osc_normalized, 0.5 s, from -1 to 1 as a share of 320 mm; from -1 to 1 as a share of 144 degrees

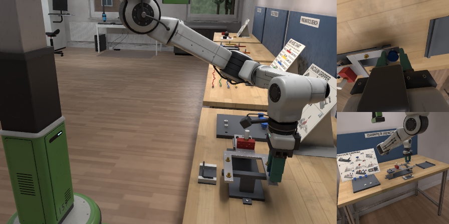R 748 -201 105, 0 0 -100, 1 -100 0, 36. Base. Camera 583 -906 528, -16 92 -36, 98 18 2

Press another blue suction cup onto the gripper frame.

[0.002, 0.002, 0.037, 0.000, 0.000, 0.000, 0.15, 0.000, 0.000, 0.000]
